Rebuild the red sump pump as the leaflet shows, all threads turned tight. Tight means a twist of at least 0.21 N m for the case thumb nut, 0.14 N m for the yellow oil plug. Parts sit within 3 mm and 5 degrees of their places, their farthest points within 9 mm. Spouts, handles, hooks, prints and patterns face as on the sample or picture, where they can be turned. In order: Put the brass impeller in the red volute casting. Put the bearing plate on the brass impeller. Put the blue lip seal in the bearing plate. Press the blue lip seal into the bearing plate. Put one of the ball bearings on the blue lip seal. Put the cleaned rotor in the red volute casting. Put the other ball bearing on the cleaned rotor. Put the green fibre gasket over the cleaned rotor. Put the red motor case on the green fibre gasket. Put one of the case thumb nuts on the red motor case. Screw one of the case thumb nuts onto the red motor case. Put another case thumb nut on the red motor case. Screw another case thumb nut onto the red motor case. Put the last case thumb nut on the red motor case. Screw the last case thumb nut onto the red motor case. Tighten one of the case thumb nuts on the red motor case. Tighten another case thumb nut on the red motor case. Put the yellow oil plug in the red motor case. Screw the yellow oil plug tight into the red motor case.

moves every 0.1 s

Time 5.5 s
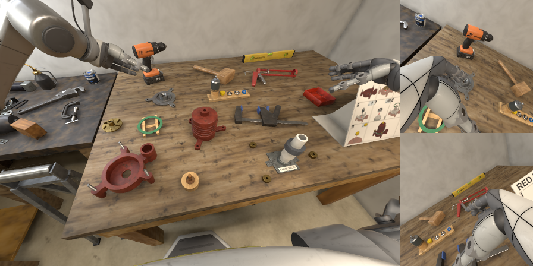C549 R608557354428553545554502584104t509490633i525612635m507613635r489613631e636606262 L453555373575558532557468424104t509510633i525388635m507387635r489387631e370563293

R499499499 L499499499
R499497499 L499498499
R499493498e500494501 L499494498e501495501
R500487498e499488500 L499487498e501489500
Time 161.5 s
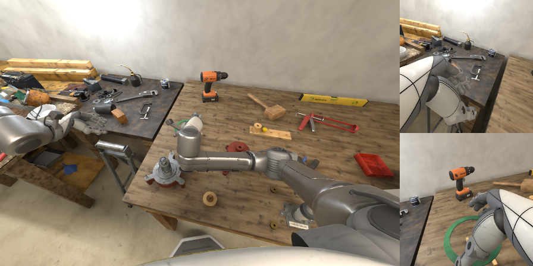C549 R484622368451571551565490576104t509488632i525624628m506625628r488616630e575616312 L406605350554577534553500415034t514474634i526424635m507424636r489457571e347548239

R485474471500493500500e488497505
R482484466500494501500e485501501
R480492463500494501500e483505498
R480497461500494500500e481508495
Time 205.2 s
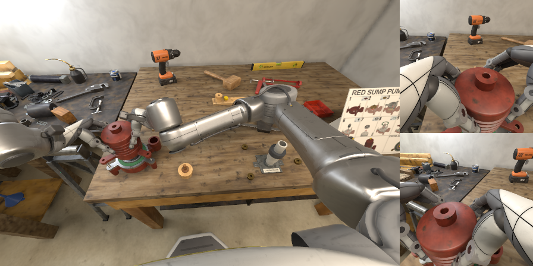C549 R439601337442579483470499595082t510497634i523598636m505592635r489590631e563570338 L425602332557580518529501404083t510500635i522397637m505405635r489400631e349533238

Rt503560489 Lt506430483
Rt503560489 Lt506429483
R494495493t503560489 L509495501t506429483
R495497494t503560489 L509497502501499498500t506429483
R495498495t503560489 L510499503t506430483
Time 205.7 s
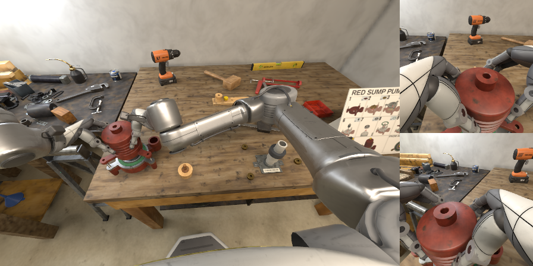C549 R439602337442579483470499595082t510497634i523598636m505592635r489590631e564571338 L425602332557580518529501404083t510500635i522397637m505405635r489400631e349533238

R495500494500501501500t503560489 L510500502501500498500t506430483
R495500493t503560489 L509500501t506430483
R494500493t503560489 L509501501t506430483
R494500493t503560489 L509500501t506430483
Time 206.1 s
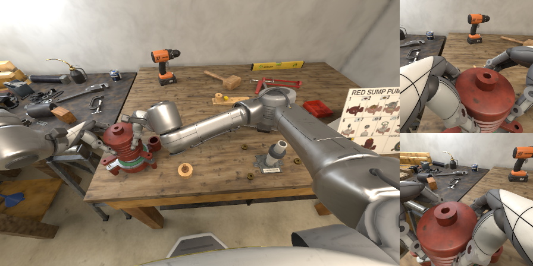C549 R439604337442580483471499596082t510497634i523598636m506592635r489590631e563572338 L426604332558580518528501404083t510501635i522398637m505405635r489400631e348534239

Rt503560489 Lt506429483
Rt503560489 Lt506429483
Rt503560489 L508497502t506429483
R494495494t503560489 Lt506429483
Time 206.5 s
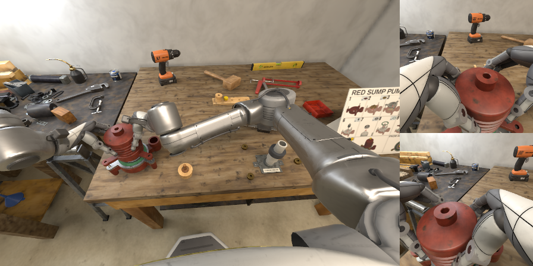C549 R439605337443580483470499595082t510497634i523598636m506592635r489590631e563573338 L425605332558580517529500404083t510501635i522398637m505405635r489400631e348535239

R495495494t503560489 L509495502t506429483
R495499494t503560489 L509499502t506429483
R495502494t503560489 L509503502t506429483
R494504494t503560489e492507498 L509505502t506429483
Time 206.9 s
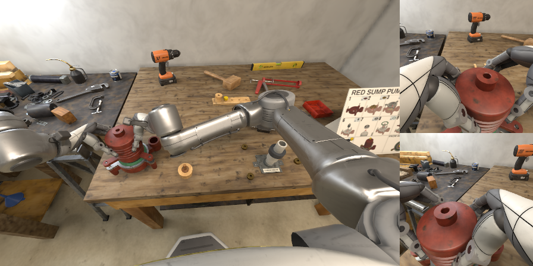C549 R439607337442580483470499596082t510497634i523598636m506592635r489590631e564574338 L425607332558580518529500404083t510501635i522398637m505405635r489400631e348536240

R494504494t503560489e493507498 L509505502t506429483
R494503494t503560489e494507498 L509504502t506429483
R494502494t503560489e492507498 L508502502t506429483
R494500494t503560489 L509501501t506429483
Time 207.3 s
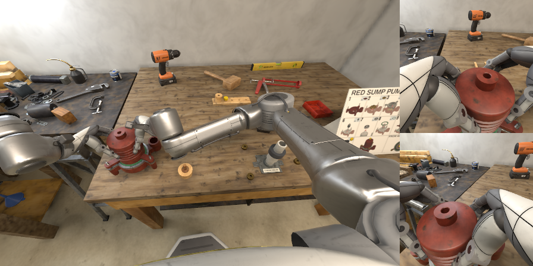C549 R439610338442580483470499596082t510497634i523598636m506592635r489590631e564576337 L425610332558580518529500404083t510501635i522397637m505405635r489400631e348538241

R494502494t503560489 L509502502t506429483
Rt503560489 L509502502t506430483
Rt503560489 Lt506429483
Rt503560489 Lt506430483
Rt503560489 Lt506429483
R495499494500500502500t501547496i500470498m500481497 L509499502t503445492i500528501m501514498
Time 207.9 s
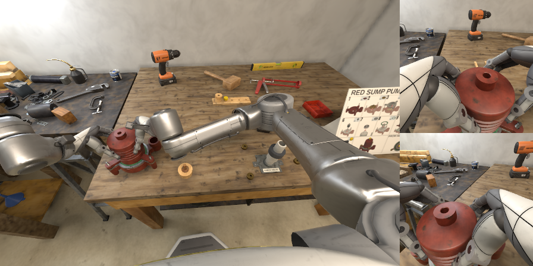C549 R439611338442580483471499596082t510497634i523598636m506592635r489590631e564577337 L425611333558580518529500404083t510500635i522397637m505405635r489400631e348539242

R495499495t500516501i500490500m500494499 L508499502t500481501i500509501m500505499
R496499496t500499500i500501500m500501500 L506499501t500501500i500499500m500499500
R497499496r500501500 L505499500r500499500
R498499497r500502500 L503499499t500500501i500499500r500498500
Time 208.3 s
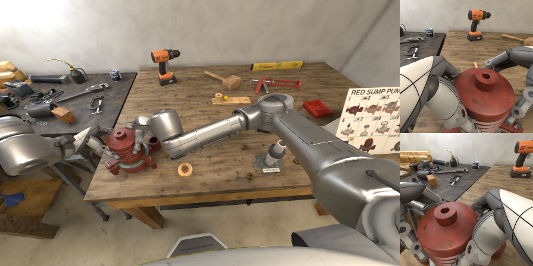C549 R438611337441579482470499595087t509494633i523601636m505594635r489590631e563577337 L426611333558579518529501404090t510505634i522395637m504403635r489400631e348539241

R500499499t500501500i500500501m501500500 L500499498m500499500
R502499500t500499500i500502500m500502500r500504500 L498499497t500499500i500499499m500497500r500496500
R504498501t499496500i501507500m501509500r500509500 L496498497t499506497i501492495m501491500r500492500
R507496502t499492498i501511498m501517500r500515500 L494497497t498514493i502483490m501485500r500485498
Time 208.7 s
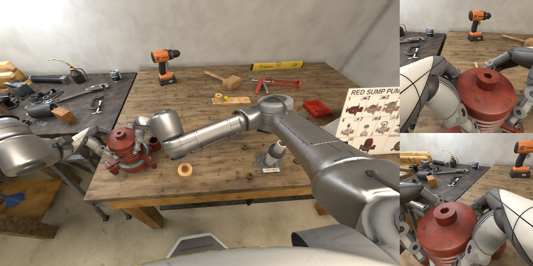C549 R439611338441579483471499596092t509492633i523604636m506597635r488595631e564578337 L424611332559579518529501404092t509505634i522393637m505399635r489395631e348538240

R510493502t499491497i501512497m501520499r500519500 L492493496t498516493i503479488m501481497r500483495
R512489502t499490495i501511495m500516497r500519497 L491488495t499510495i502487493m501485495
R513482502t499491495i501510495m500511495r500515495e511484504 L490483495i501496499m501491496
R514477503t500495497i501506497e511478505 L490478495t500499500i500502502
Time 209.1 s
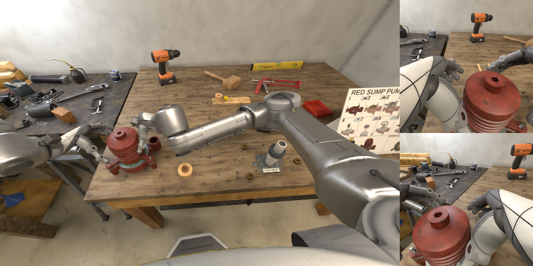C549 R443607339441579483471499596104t508482629i524617632m506617633r488616630e569574338 L420608331559579518529501404104t508519627i525375626m506381632r488379627e348532235

R515474504t500499499m500503498 L488474495i500503503
R516473504t500502501 L487473494
R515474504t500503501 L487474494i500503502
R514476503 L488476495i500502501
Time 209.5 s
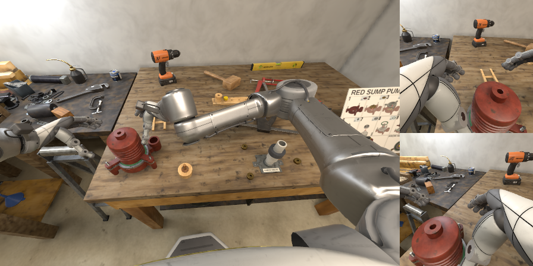C549 R449596341441579483471499596104t508480628i525621630m506621630r488622626e575565339 L414597329558579519529501404104t508518628i525378629m506379631r488378626e350523227

R511482502t500501500 L492482496
R508488501 L496488498
R504493501 L498494499
hold
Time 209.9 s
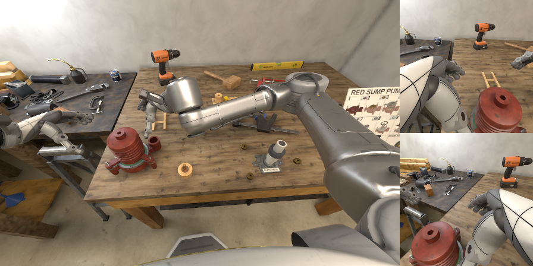C549 R453589342441579483471499596104t508482628i525621630m506621630r488622626e578560339 L410590328558579519529501404104t508518628i525379630m506379631r488378626e351520223

hold
hold
R502499498
hold
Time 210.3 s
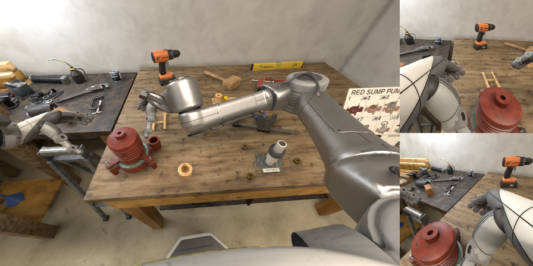C549 R453589342441579483471499596104t508482628i525621630m506621630r488622626e578560339 L410590328559579519529501404104t508518628i525379630m506379631r488378626e351520222

L503499499
L504499499
hold
hold
hold
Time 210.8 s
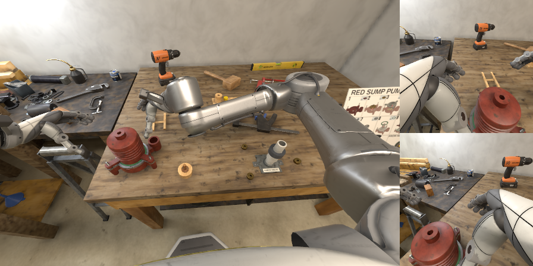C549 R453589342441579483471499596104t508482628i525621630m506621630r488622626e578560339 L411590328559579519529501404104t508518628i525379630m506379631r488378626e351520223

R501497499e500493501 L502497499
R501492499e499489501 L502492499e499494503
R502484499e499485500 L502484499e499486503
R502478499e499480500 L502477499e499481502
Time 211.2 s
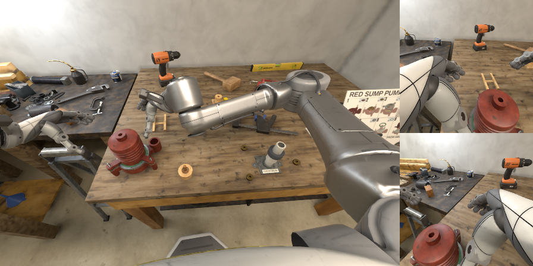C549 R453589342441579483471499596104t508482628i525621630m506621630r488622626e578559339 L411590328559579519529501404104t508518628i525379630m506379631r488378626e351520223

R502474499e499476501 L502473498e500479500
R501474499e499477501 L501474499e500480501
R501476499e498479500 L501477499e499481502
R501479499e499480500 L501479499e499481503
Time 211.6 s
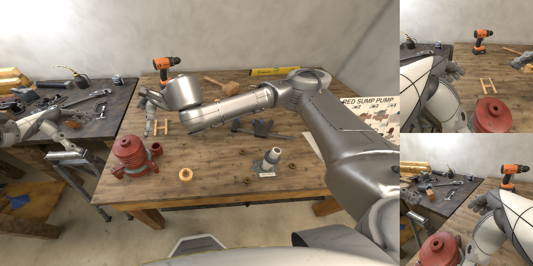C549 R453587342441579483471499596104t508482628i525621630m506621630r488622626e578558339 L411588328559579519529501404104t508518628i525379630m506379631r488378626e351520222

R501478499e499479500 L501478499e499481502
R501480499e499480500 L502479499e499482503
R502479498e499480500 L502479499e499482503
R502480498e499481500 L501480499e499482503
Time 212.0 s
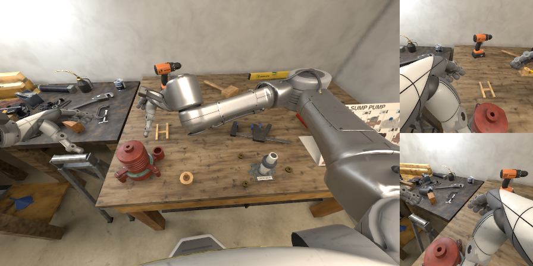C549 R453588342441579483471499596104t508482628i525621630m506621630r488622626e578558339 L411588328559579519529501404104t508518628i525379630m506379631r488378626e352520222

R501484499e499484500 L501484499e498483504
R501491499e499490500 L502491499e498490505
Re500496500
hold
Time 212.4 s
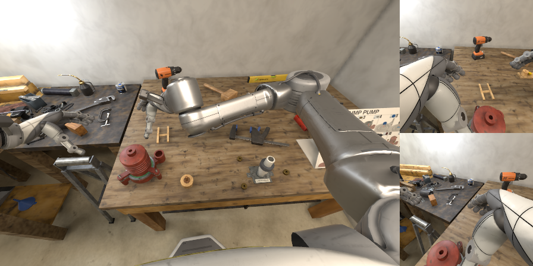C549 R453590342441579483471499596104t508482628i525621630m506621630r488622626e578559339 L411590328559579519529501404104t508518628i525379630m506379631r488378626e351520223

hold
hold
hold
hold
Lt500498502i500503502m500501501r500511503
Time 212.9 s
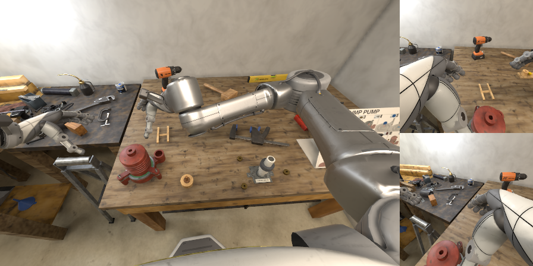C549 R453589342441579483471499596104t508482628i525621630m506621630r488622626e578559339 L411590328559579519529501404104t508518628i525379630m506379631r488379626e351520223

Lt500495504i501506504m500504503r499543499
Lt501493505i501507505m500507504r499572472
Lt501493503i501506503m500507503r501564446
hold
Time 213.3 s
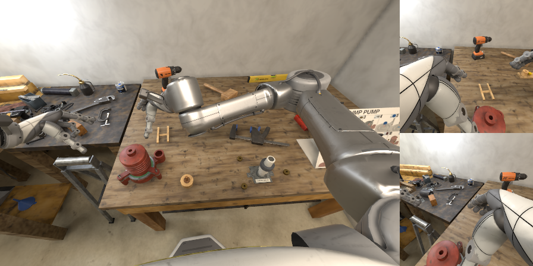C549 R453589342441579483471499596104t508482628i525621630m506621630r488622626e578559339 L411590328559579519529501404104t509512632i526388635m506386635r488455589e351520223

Lt500498501r501508474
Lr501501493
Lt500499500i500497499m501502500r500500495
R507500501 L507501498500501501500t501494501i500500499m501505501
